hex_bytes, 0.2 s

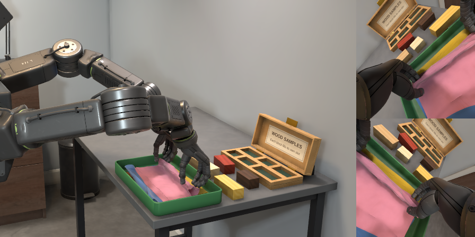R 39 561 1277, -23 97 -11, 87 26 41, 23, tips 13 22 105, 18 57 105, 4 57 106, -10 58 102, -23 59 92. L -38 561 1440, -23 97 -11, -87 -26 -41, 23, tips 13 -22 104, 18 -57 106, 3 -57 105, -11 -57 102, -23 -59 92. Base. Camera 1412, 0 29 96, 100 -2 0

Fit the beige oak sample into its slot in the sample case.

80A8757CC7D27F2802B598008008008008008008008008008008008008008008007FF7977D583A7F8800B7D800800800800800800800800800800800800800800800800800800
